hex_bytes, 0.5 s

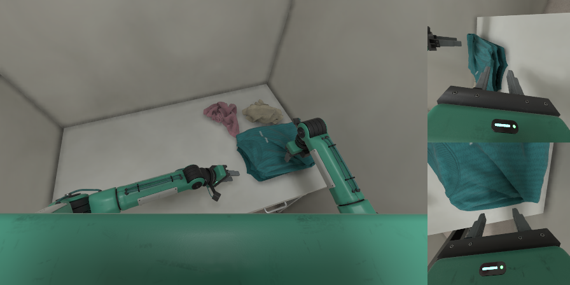R 358 723 386, 8 100 2, 95 -8 30, 62. L 85 763 309, 78 57 25, -55 82 -17, 39. Base. Head 0 57. Camera 1718, 0 84 54, 100 0 0

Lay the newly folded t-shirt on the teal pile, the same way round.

8048098078027FF8007037F580380A8008017FFA4D8E1491804800800
